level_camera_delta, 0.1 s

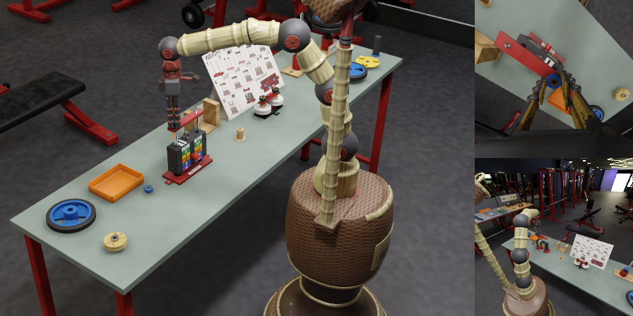R -214 1211 1989, 0 100 0, 6 0 -100, 31. Base. Camera 1463, 1 57 82, 100 -1 0

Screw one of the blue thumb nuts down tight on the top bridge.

R501501500500556500495 B500500500
